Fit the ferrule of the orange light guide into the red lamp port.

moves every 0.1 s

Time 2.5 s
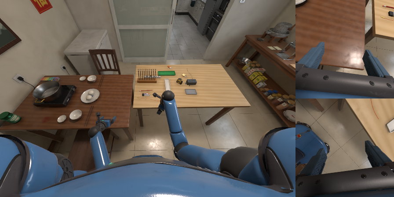C554 R527679351494598519546486588094e548650267 L416697338500568574600498502094e454651225

hold
B501499501
B504496504
B508493507
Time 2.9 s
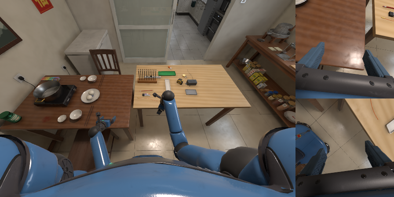C554 R527679351494598520546485588094e548650267 L416696338500567574600498502094e455651225

L501500501 B512490510
B516486514
B520482517
B524480520
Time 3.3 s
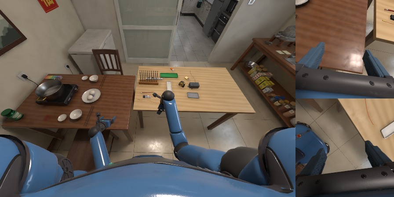C554 R527679351494598519546486588094e547650265 L416697338500568574600498502094e453651224

B527478523
B530475526
B533472528
B535471530
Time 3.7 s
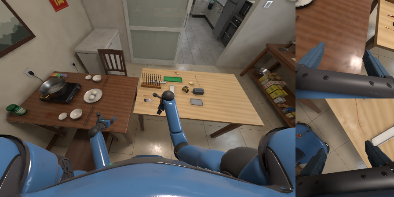C554 R527679351494598519546486588094e547650265 L416696338500568574600498502094e453651224

B537470532
B539468534
B540466534
B540466535
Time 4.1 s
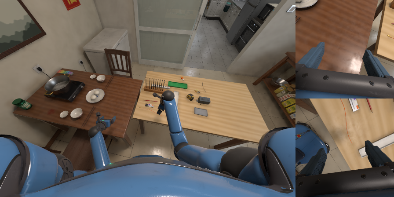C554 R527679351494598519546486588094e547650264 L416697338500568574600498502094e452651223

B541466535
B541466535
B540467534
B539468534
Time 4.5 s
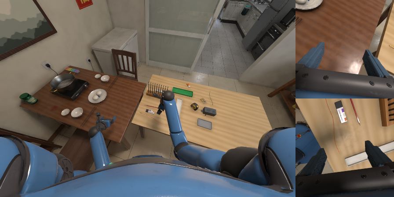C554 R527679351493598519546486588094e546649264 L416696338500568574600499502094e452651223

B538469533
B536470531
B534471529
B532473527
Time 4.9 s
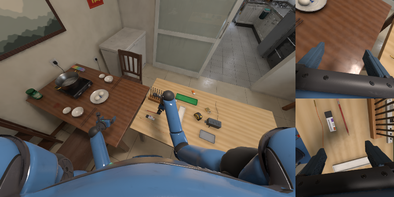C554 R527679351494598519546486588094e547649264 L416697338500568574600498502094e453651223

B529476525
B525478522
B522481519
B519484516
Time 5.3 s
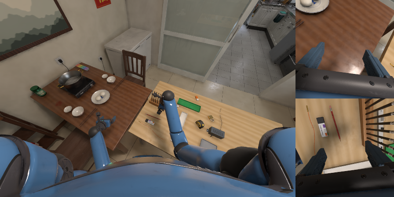C554 R527679351493598519546486588094e547649265 L416697338500568574600499502094e453651223

B514488513
B510491510
B507494506
hold
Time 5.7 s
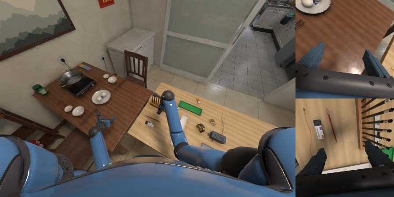C554 R527679351494598519546486588094e547649266 L416697338500568574600498502094e454651224

hold
hold
hold
hold
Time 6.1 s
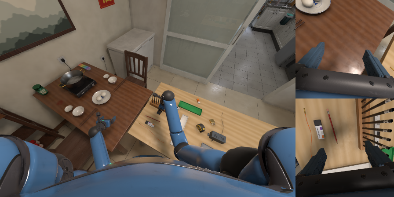C554 R527679351494598519546486588094e548650267 L416696338500568574600498502094e455651225

hold
R496500500504494499460
R490500499508486498460
R484501497512478497460
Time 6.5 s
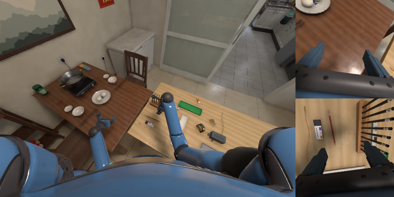C554 R524679350492596526533478592082e548650264 L416697338500568574600498502094e454651224

R480502497516473496460
R478505496517471495460
R478507496517470494470
R478509497517470493500
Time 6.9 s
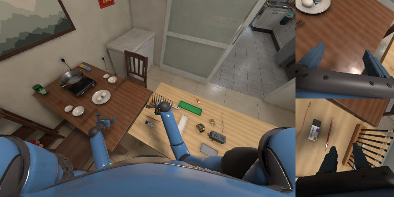C554 R514682349484588545488454588032e550652253 L416696338500568574600498502094e454651225

R477511496516470492500
R477513495515470490500
R477515495515470489500
R477517494514470488500
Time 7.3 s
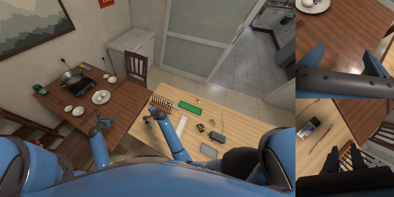C554 R504688347475580554445442560030e553653244 L416697338500568574600498502094e454651225

R477519493512471487500
R478521493510471485500
R479523493508471483500
R480524493505470482500
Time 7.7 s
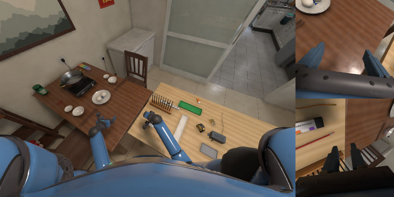C554 R495698344470579553414453520030e553653243 L416696338500568574600498502094e454651225

R482524493502470481500
R483524492500471481500
R485524492498472481500
R487524492495472481500
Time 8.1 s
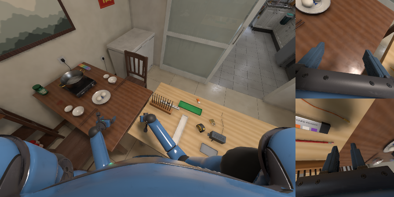C554 R488708341473588539404480479030e549652250 L416696338500568574600498502094e454651225

R488523492493471481500
R490522492491471481500
R492521493490472482500
R493520493488472484500
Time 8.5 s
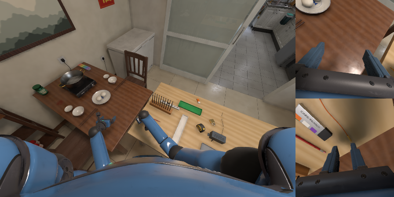C554 R483718337487598518419500441030e540650262 L416697338500568574600498502094e454651225

R494518493487473485500
R496513495489477488500
R498509496491484492500
R500504497495492496500
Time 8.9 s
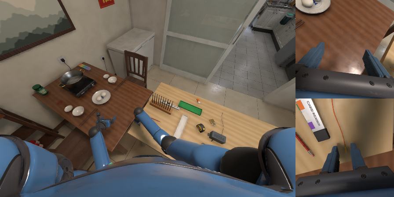C554 R482724335500600500441500419030e530644274 L416697338500568574600498502094e455651224

hold
hold
R500500500
hold
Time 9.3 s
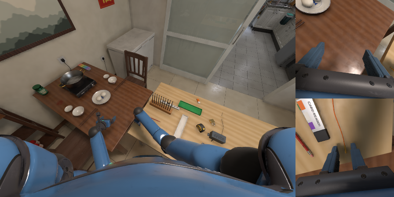C554 R482724335500600500441500419030e529644275 L416696338500568574600498502094e454651225

R500501501500500500488
R500506501
R501512500500501500500
R503515499500502500500
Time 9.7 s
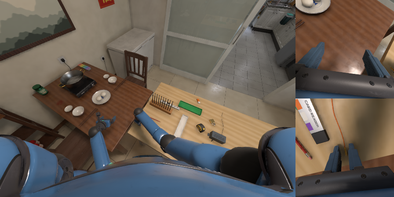C554 R482728335500600500441500420018e529643275 L416697338500568574600498502094e454651225

R503514500
R501511500
R500507500
R500504500
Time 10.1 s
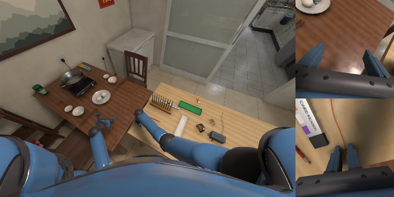C554 R482731336500600500440500420018e528643277 L416696338500568574600498502094e454651225

hold
hold
hold
R500503500500500500482
R500501500
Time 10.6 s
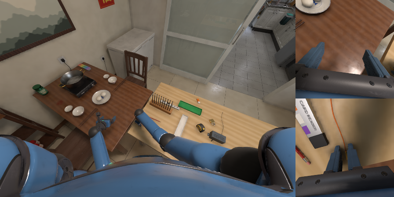C554 R483731336500600500440500420018e528643277 L416696338500568574600498502094e454651225

hold
hold
hold
hold
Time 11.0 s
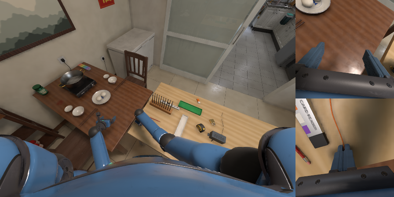C554 R483731336500600500440500420004e528643277 L416696338500568574600498502094e454651225

hold
hold
R506490505501504500500
R514478512502509500500
R524465517502517500500
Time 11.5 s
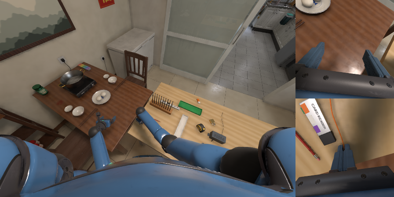C554 R487725339500600502433501426004e531644275 L416697338500568574600498502094e455651225

R533457519501524501500
R539454517500530503500
R543456512500534504500
R546461507499536506500
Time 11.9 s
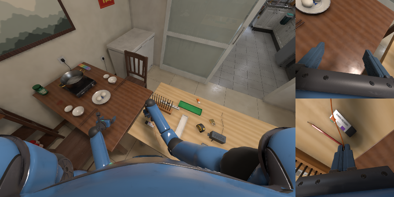C554 R504705345495600504407497464004e539647271 L416697338500568574600498502094e454651225

R549464504499536509500
R551467501500535511500
R553470499502535511500
R555474496503535511500
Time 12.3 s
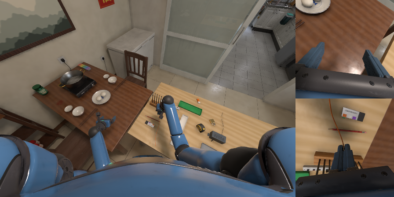C554 R526691346482598511403481516004e549650264 L416697338500568574600498502094e454651225

R557476494504534512500
R558479492506534511500
R559482490507534509500
R561485489508534508500
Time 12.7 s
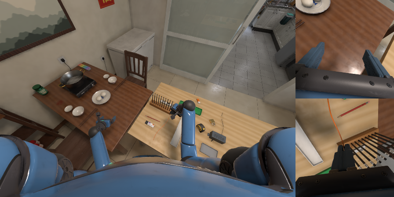C554 R552682342477592531427463558004e554652250 L416696338500568574600498502094e454651225

R563487488508535507500
R563490487508535505500
R564493486508535503500
R565496484507535502500
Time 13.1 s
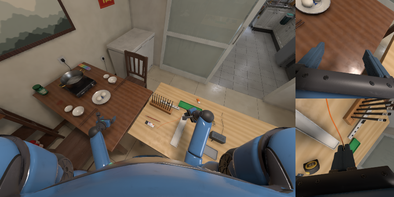C554 R579678337491586551468450580004e551652240 L416696338500568574600498502094e454651225

R566498483506535501500
R566500483506536500500
R566503482505537499500
R564506481504538498500
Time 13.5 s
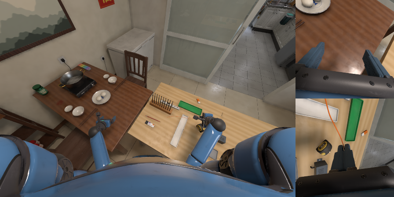C554 R608679329520582554513443581004e548652237 L416696338500568574600498502094e454651225

R561509481504537498500
R558512483505536501500
R554514485506536504500
R549517488508535509500
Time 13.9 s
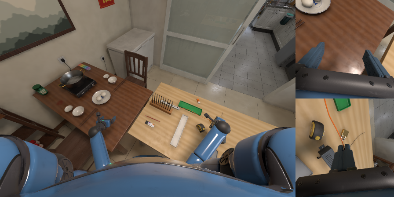C554 R632684322543579544554439558004e550652241 L416696338500568574600498502094e454651225

R544520491509533513500
R537523494508532516500
R531525497506531518500
R523526500504530520500
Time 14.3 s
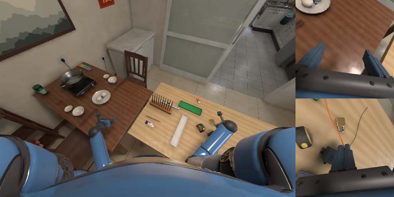C554 R647695320540586532587453517004e560652250 L416696338500568574600498502094e454651225

R517527504503530521500
R511528508501530521500
R505529511498529521500
R498530515494526520500
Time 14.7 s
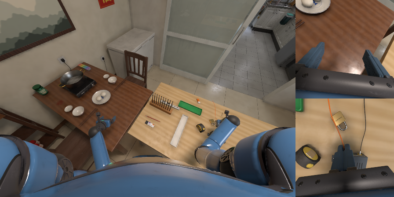C554 R651708324522596517595483475004e575648262 L416696338500568574600498502094e454651225

R493531519492523520500
R490528520491518517500
R489524519491513513500
R491515512494507508500
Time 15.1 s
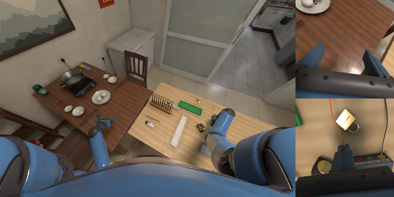C554 R647720332502600501588499453004e589638278 L416696338500568574600498502094e454651224

R495505504
hold
R499499499500500500500
hold
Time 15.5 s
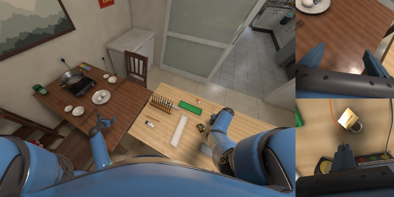C554 R646720333500600500588500453004e591636281 L416696338500568574600498502094e454651225

hold
R513506490500501500500
R523511480
R518513479500501500500
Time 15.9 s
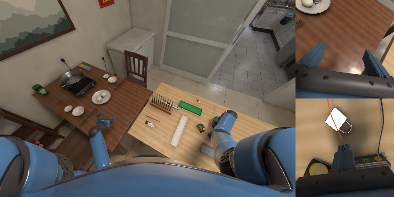C554 R652723327500600500588500452004e595634280 L416697338500568574600498502094e454651224

R508513482
R501508486
R497503491
R498500496
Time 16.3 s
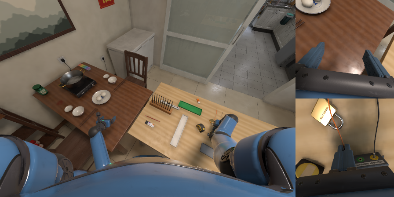C554 R653726322500600500587500451004e595635277 L416696338500568574600498502094e454651225

hold
R500500500
hold
hold
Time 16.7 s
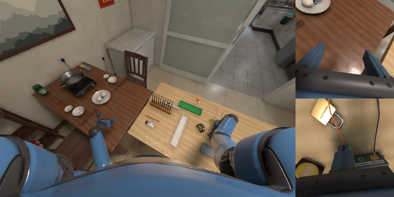C554 R653727322500600500587500451004e595635277 L416696338500568574600498502094e454651225

R499500499
R499500498
R499500497
R499499497
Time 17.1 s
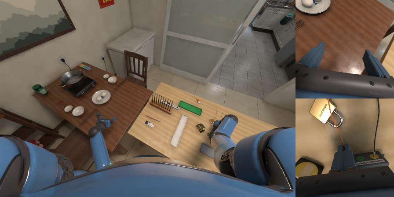C554 R652727321500600500587500451004e595636276 L416697338500568574600498502094e454651225

R498500497
R498500497
R498500497
hold
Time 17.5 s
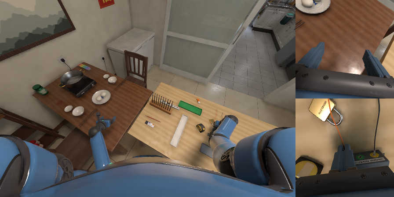C554 R652727320500600500587500451004e593637275 L416697338500568574600498502094e454651225

hold
hold
R499500498
R498500496
R498500495
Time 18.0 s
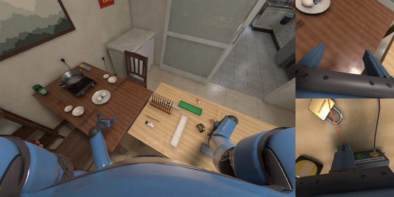C554 R651727320500600500587500451004e592638274 L416697338500568574600498502094e454651225

R497500495
R497500494
R496500493
hold
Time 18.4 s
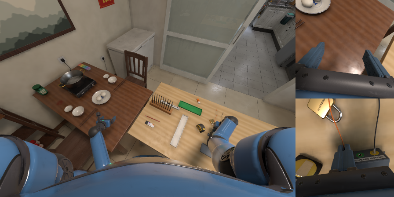C554 R651727318501600501587500451004e591639272 L416697338500568574600499502094e454651224

hold
hold
hold
R500500499
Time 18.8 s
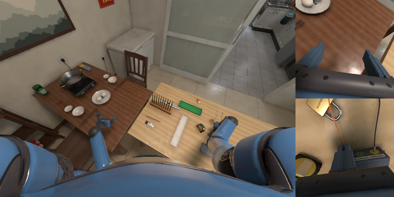C554 R651727318500600500587500451004e591639272 L416697338500568574600498502094e454651224

R501500501
hold
hold
hold
R501500500500500500516
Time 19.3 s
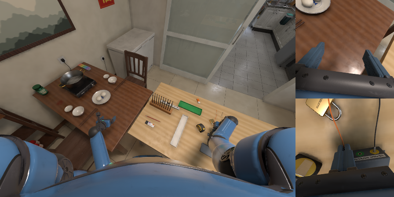C554 R651727319500600500587500451004e592638274 L416697338500568574600498502094e454651225

R500500500500500500520
hold
hold
hold
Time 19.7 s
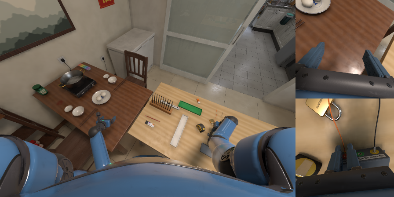C554 R651727319500600500587500451022e592638274 L416696338500568574600498502094e454651225

hold
hold
R500497500501500499500
R501484500502500497500
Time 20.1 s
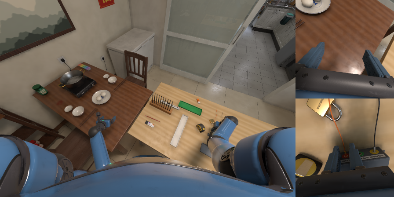C554 R651726318501600501587499451024e591639273 L416697338500568574600498502094e454651225

R502470501504500495506
R504469504507500491500
R505474507510500488512
R506478509511500486500
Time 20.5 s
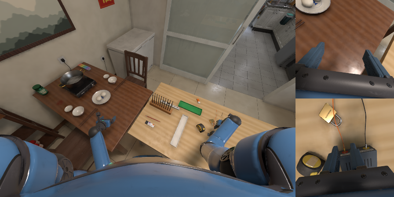C554 R653713321516598513587492451035e582645266 L416696338500568574600498502094e454651225

R508480511512500485515
R508481511512500485500
R508481511512500485507
R508480511512500485500
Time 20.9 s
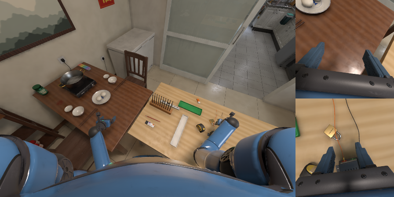C554 R656704326537588529584482449050e573649260 L416697338500568574600498502094e454651225

R507481509511500486500
R504488505507500491500
hold
hold
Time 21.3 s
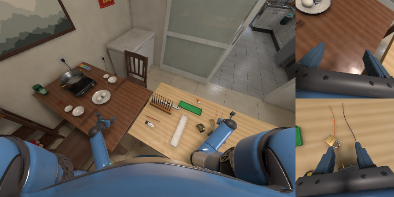C554 R658700328546581537582477447050e568650256 L416697338500568574600498502094e454651225

hold
hold
hold
hold
hold
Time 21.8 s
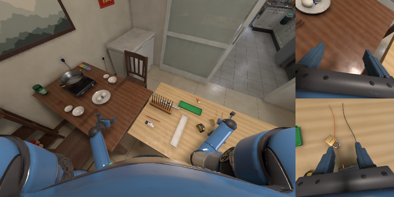C554 R658700328546581537582478447050e568650256 L416697338500568574600498502094e454651225

hold
hold
hold
hold
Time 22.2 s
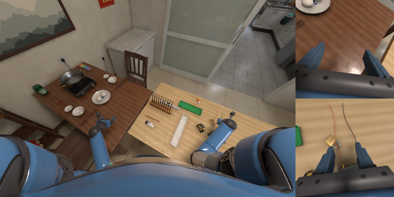C554 R658700328546581536582478447050e568650256 L416696338500568574600498502094e454651225

hold
hold
hold
hold
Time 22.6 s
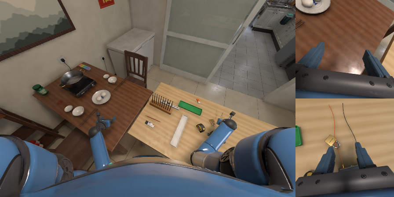C554 R658700328546581537582478447050e568650256 L416697338500568574600498502094e454651225

done
